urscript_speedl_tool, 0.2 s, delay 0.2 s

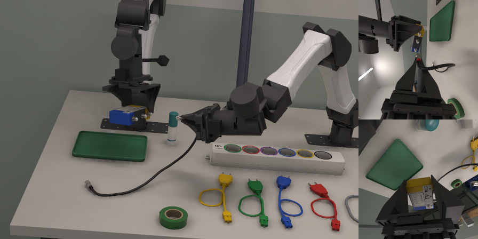R -45 634 1409, 9 97 -21, 87 -18 -46, 60. L 67 606 1306, -92 22 31, 16 96 -22, 8. Camera 762, 4 42 91, 100 -8 0

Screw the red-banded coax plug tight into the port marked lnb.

speedl(in_tool([0.044, 0.038, -0.026, -0.07, 0.09, -0.51]), a=5) # right
rq_move(87) # right
speedl(in_tool([0.037, -0.032, 0.049, 0.11, -0.02, -0.56]), a=5) # left
rq_move(255) # left
